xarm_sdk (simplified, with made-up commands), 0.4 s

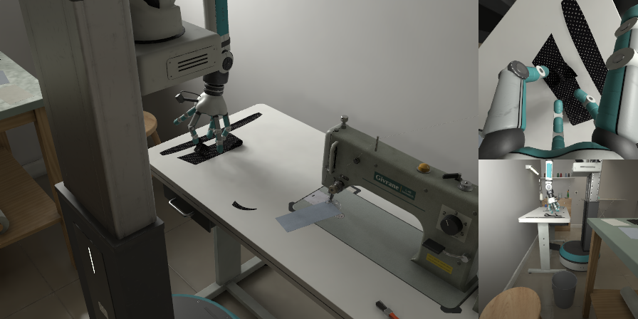R 352 223 815, -24 0 -97, 97 -1 -24, 61, tips 0 -39 147, 113 -37 129, 23 31 147, -22 31 146, -113 -37 129. Camera -450 -872 1610, 55 64 -54, 76 -66 -1
arm.set_servo_cartesian([351.7, 222.6, 814.9, -166.3, 0.0, 89.4])
arm.set_gripper_position(327)
arm.move_thumb(0.0, -38.5, 146.8)
arm.move_index(112.9, -36.8, 129.1)
arm.move_middle(22.6, 31.3, 146.8)
arm.move_ring(-22.5, 30.8, 146.5)
arm.move_little(-112.6, -36.6, 128.7)

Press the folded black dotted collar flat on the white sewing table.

arm.set_servo_cartesian([308.1, 222.9, 799.1, -165.7, 0.0, 89.4])
arm.set_gripper_position(329)
arm.move_thumb(0.0, -39.0, 146.1)
arm.move_index(113.0, -36.6, 129.4)
arm.move_middle(22.6, 31.2, 146.8)
arm.move_ring(-22.8, 31.6, 146.3)
arm.move_little(-112.7, -36.7, 128.7)
